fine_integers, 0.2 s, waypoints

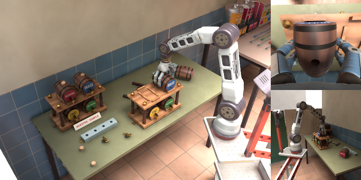R 642 -304 243, 0 0 -100, 81 59 0, 95, tips 18 -56 147, 18 54 147, -18 54 147, -18 -56 147. Base. Camera 925 1134 1329, -5 -78 -63, -100 6 0
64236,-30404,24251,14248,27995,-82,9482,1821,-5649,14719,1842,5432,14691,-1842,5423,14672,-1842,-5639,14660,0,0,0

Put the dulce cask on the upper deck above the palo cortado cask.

64200,-30310,24151,14249,28000,-82,8028,1821,-4499,14819,1842,3382,14641,-1842,3323,14622,-1842,-3340,14610,0,0,-1
